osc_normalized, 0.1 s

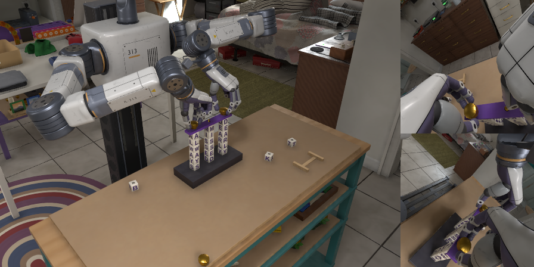R 477 -66 1016, 0 0 -100, -20 98 0, 24, tips 15 25 124, 24 62 126, 6 65 126, -10 40 66, -22 39 59. L 479 62 1016, 0 0 -100, -92 -38 0, 25, tips 15 -23 124, 24 -65 125, 6 -63 125, -10 -40 66, -21 -39 60. Base. Camera 1189 -668 1564, -63 56 -53, 67 74 -1

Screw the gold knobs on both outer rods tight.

[0.003, -0.001, 0.000, -0.010, 0.000, -0.289, 0.89, 0.004, 0.008, -0.001, -0.002, -0.006, -0.003, 0.000, 0.000, 0.000, 0.000, 0.000, -0.006, 0.002, 0.000, -0.009, 0.000, 0.000, 0.000, 0.001, 0.000, -0.282, 0.54, 0.002, -0.037, -0.006, -0.003, 0.018, -0.003, 0.000, 0.000, 0.000, 0.000, 0.000, 0.000, 0.000, 0.000, 0.000, 0.000, 0.000, 0.000]
